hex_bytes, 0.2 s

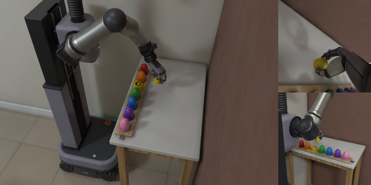R 99 901 1024, -5 100 5, 75 7 -66, 33, tips 13 17 104, 20 62 105, 5 62 105, -8 35 48. Base. Camera 1796, 0 70 72, 100 0 0

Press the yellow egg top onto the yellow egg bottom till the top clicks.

6956B581A82B802824C59800800800800800800800800800800800800800800800
